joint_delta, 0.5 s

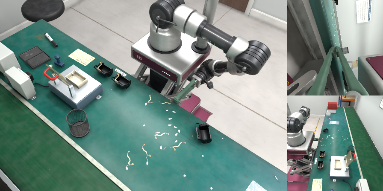R joints -89 90 21 130 -77 101 -48, 181 199 4, 99 -7 -8, 9 1 100, 0. Torso joints 169. Camera 884 546 982, -49 -38 -78, -64 77 2

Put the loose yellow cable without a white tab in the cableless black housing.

R497474495502520480484501 T498
